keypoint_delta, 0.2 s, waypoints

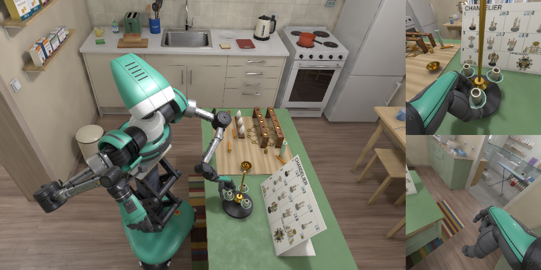R -171 899 501, 21 97 14, 52 1 -85, 42, tips 15 8 124, 15 86 125, 6 44 74, -10 40 66, -21 39 59. L 181 1187 821, 27 83 -48, -85 -3 -53, 33, tips 15 -13 125, 15 -78 126, 6 -44 73, -10 -41 65, -21 -39 59. Base. Camera 1278, 3 68 73, 100 -4 0

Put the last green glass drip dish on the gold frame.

R500500500498500504502500496t500500500m500500500r500500500l500500500 L500501500496499497504499502t500502500i500498500m500500500r500500500l500500500 B500500500
